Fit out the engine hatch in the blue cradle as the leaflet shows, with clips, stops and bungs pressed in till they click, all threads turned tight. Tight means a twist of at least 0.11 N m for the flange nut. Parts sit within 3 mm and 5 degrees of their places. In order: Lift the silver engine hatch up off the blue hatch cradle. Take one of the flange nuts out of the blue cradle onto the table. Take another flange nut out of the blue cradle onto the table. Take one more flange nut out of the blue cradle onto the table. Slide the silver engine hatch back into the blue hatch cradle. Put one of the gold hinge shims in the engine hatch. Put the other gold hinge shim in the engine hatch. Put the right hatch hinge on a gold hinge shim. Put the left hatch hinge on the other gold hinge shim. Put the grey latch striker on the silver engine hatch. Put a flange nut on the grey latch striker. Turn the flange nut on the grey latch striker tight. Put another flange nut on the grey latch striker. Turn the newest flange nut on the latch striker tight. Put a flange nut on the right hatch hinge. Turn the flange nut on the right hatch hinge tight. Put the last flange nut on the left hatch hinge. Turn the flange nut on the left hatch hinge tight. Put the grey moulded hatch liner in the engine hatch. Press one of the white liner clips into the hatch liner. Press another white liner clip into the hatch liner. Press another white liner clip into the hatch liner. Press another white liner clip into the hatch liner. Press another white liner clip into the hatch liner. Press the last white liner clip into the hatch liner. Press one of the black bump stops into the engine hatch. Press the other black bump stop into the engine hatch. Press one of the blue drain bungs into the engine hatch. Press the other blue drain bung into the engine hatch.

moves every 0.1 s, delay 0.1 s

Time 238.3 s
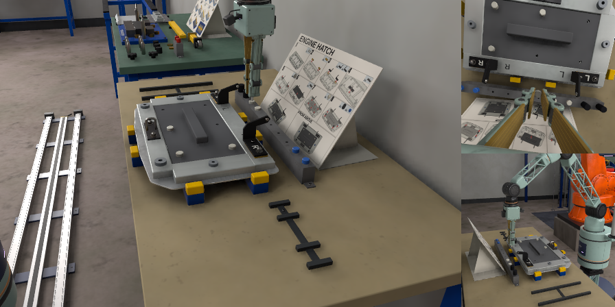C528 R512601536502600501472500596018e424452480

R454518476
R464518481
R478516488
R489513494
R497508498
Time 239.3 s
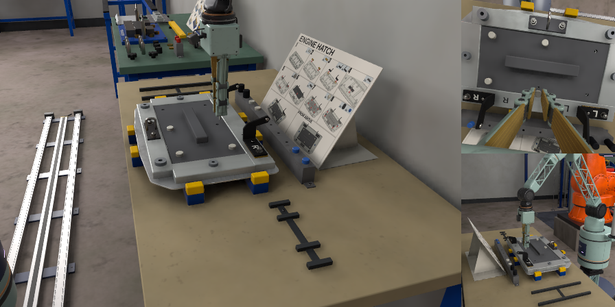C528 R492610526500600500472500596018e419447478

R494506498
R498508499
R500509500
R500508501
R500508501
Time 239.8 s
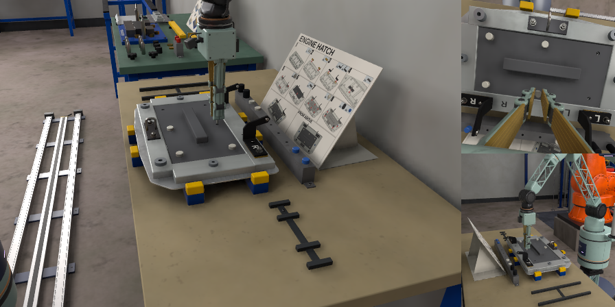C528 R490613525500600500472500596018e419447478

R500508500
R500508500
R500508500
R500508500501500500500
R500508500
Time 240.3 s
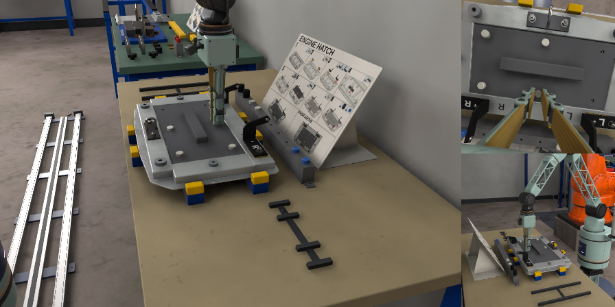C528 R490617526500600500472500596018e421449480

hold
R501508501
hold
hold
R500503500
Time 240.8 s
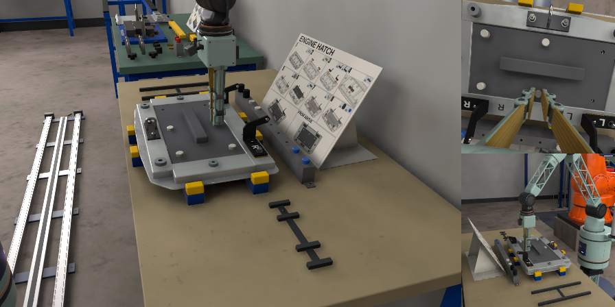C528 R490618526500600500472500596018e421449480

R500498500
R500497500
hold
hold
R500497501500500500511
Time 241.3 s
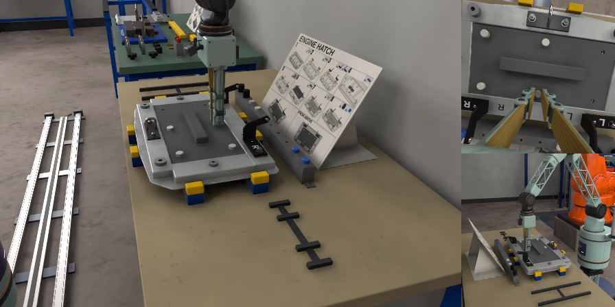C528 R490617525500600500472500596018e421449479

hold
hold
hold
hold
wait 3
R500493500
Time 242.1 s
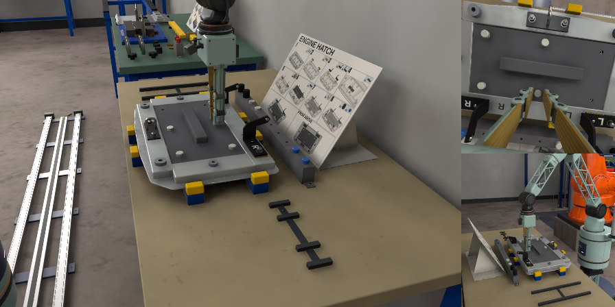C528 R490617526500600500472500596029e421449479

R502486501500500500503
R508478507
R516478516
R527485528
R537495538
